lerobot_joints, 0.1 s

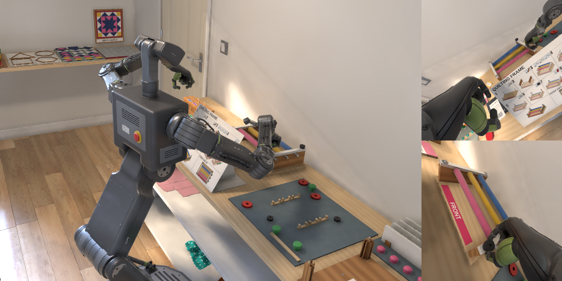R joints 56 27 -52 82 41 -70 25, 612 -126 928, 0 0 -100, 96 30 0, 11, tips 11 28 125, 19 64 125, 7 45 70, -10 41 62, -22 41 56. L joints 83 73 -49 126 87 -89 37, 400 269 1167, 0 -1 -100, -96 27 0, 16, tips 17 -26 107, 17 -69 108, 6 -44 74, -10 -40 66, -22 -39 60. Torso joints 461. Base. Camera -839 -1244 1857, 62 65 -44, 74 -67 6
{"right_j1.pos": 55.6, "right_j2.pos": 26.8, "right_j3.pos": -51.8, "right_j4.pos": 82.5, "right_j5.pos": 41.3, "right_j6.pos": -69.9, "right_j7.pos": 24.7, "right_grip.pos": 11, "right_thumb_x.pos": 10.9, "right_thumb_y.pos": 28.3, "right_thumb_z.pos": 124.6, "right_index_x.pos": 19.4, "right_index_y.pos": 63.8, "right_index_z.pos": 125.1, "right_middle_x.pos": 6.7, "right_middle_y.pos": 44.6, "right_middle_z.pos": 69.5, "right_ring_x.pos": -9.8, "right_ring_y.pos": 41.0, "right_ring_z.pos": 62.2, "right_little_x.pos": -21.9, "right_little_y.pos": 40.9, "right_little_z.pos": 55.8, "left_j1.pos": 83.0, "left_j2.pos": 72.7, "left_j3.pos": -49.0, "left_j4.pos": 126.3, "left_j5.pos": 86.5, "left_j6.pos": -89.0, "left_j7.pos": 36.6, "left_grip.pos": 16, "left_thumb_x.pos": 16.8, "left_thumb_y.pos": -25.8, "left_thumb_z.pos": 106.6, "left_index_x.pos": 16.9, "left_index_y.pos": -68.9, "left_index_z.pos": 108.1, "left_middle_x.pos": 6.4, "left_middle_y.pos": -43.8, "left_middle_z.pos": 73.8, "left_ring_x.pos": -9.9, "left_ring_y.pos": -40.3, "left_ring_z.pos": 66.0, "left_little_x.pos": -21.6, "left_little_y.pos": -39.1, "left_little_z.pos": 59.9, "t1.pos": 460.6, "forward.pos": 0.0, "left.pos": 0.0, "turn_left.pos": 0.0}

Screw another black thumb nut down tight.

{"right_j1.pos": 55.6, "right_j2.pos": 26.8, "right_j3.pos": -51.8, "right_j4.pos": 82.5, "right_j5.pos": 41.3, "right_j6.pos": -70.0, "right_j7.pos": 24.8, "right_grip.pos": 0, "right_thumb_x.pos": 17.9, "right_thumb_y.pos": 31.9, "right_thumb_z.pos": 123.6, "right_index_x.pos": 15.4, "right_index_y.pos": 61.3, "right_index_z.pos": 124.1, "right_middle_x.pos": 6.7, "right_middle_y.pos": 44.6, "right_middle_z.pos": 69.2, "right_ring_x.pos": -9.8, "right_ring_y.pos": 41.0, "right_ring_z.pos": 61.9, "right_little_x.pos": -21.5, "right_little_y.pos": 40.9, "right_little_z.pos": 55.6, "left_j1.pos": 83.0, "left_j2.pos": 72.8, "left_j3.pos": -49.0, "left_j4.pos": 126.3, "left_j5.pos": 86.5, "left_j6.pos": -88.9, "left_j7.pos": 36.6, "left_grip.pos": 16, "left_thumb_x.pos": 16.7, "left_thumb_y.pos": -25.8, "left_thumb_z.pos": 106.6, "left_index_x.pos": 17.0, "left_index_y.pos": -68.6, "left_index_z.pos": 108.2, "left_middle_x.pos": 6.5, "left_middle_y.pos": -43.9, "left_middle_z.pos": 73.9, "left_ring_x.pos": -10.0, "left_ring_y.pos": -39.7, "left_ring_z.pos": 65.7, "left_little_x.pos": -20.6, "left_little_y.pos": -39.1, "left_little_z.pos": 59.4, "t1.pos": 460.6, "forward.pos": 0.0, "left.pos": 0.0, "turn_left.pos": 0.0}
